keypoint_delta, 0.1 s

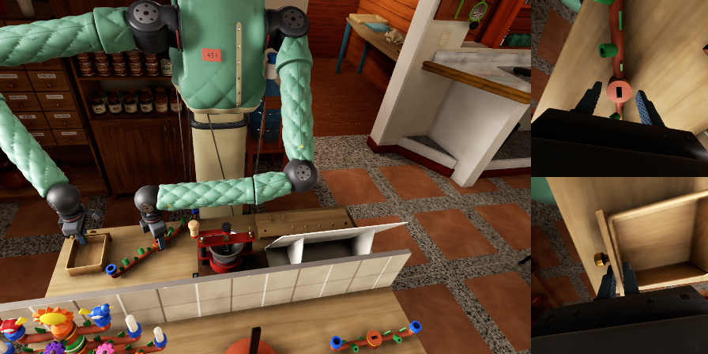R -575 936 690, 0 100 0, 24 0 -97, 13. L -313 932 701, 0 100 0, 59 0 -81, 61. Base. Camera 975, 6 65 76, 100 -9 0

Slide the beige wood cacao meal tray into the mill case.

R508475502502500493499500507 L516475502499499500499499500 B500500500
